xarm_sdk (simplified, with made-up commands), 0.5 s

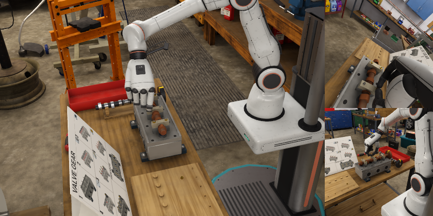R 565 -3 156, 2 -1 -100, 14 99 -1, 0, tips 24 54 155, 26 78 158, 9 64 89, -14 61 80, -31 59 73. Base. Camera 758 1172 958, -17 -81 -56, -97 24 -5
arm.set_servo_cartesian([564.9, -3.3, 155.6, -179.7, 1.3, 172.1])
arm.set_gripper_position(0)
arm.move_thumb(23.5, 53.8, 154.8)
arm.move_index(26.0, 78.2, 157.7)
arm.move_middle(9.3, 63.8, 88.6)
arm.move_ring(-14.0, 60.7, 79.9)
arm.move_little(-31.2, 59.5, 72.6)
base.move(0.0, 0.0, 0.0)

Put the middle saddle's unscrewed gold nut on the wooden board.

arm.set_servo_cartesian([564.7, -1.4, 157.9, -180.0, 0.1, 194.4])
arm.move_thumb(25.9, 61.8, 150.2)
arm.move_index(27.2, 72.2, 154.2)
arm.move_ring(-14.3, 61.2, 80.3)
arm.move_little(-30.6, 59.5, 72.7)
